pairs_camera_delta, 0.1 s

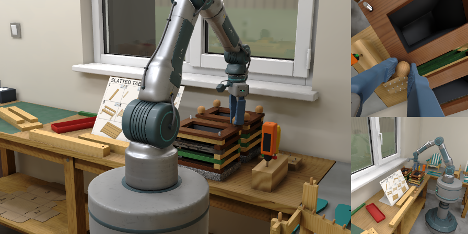R 223 12 1695, 0 96 27, -23 -26 94, 30. Base. Camera 647, 0 -96 -27

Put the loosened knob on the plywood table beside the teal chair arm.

position x=-6 y=-1 z=-4 rotation rx=+0.0 ry=-27.6 rz=-7.0 grip=-11 | base forward=+0 left=+0 turn_left=+0.0
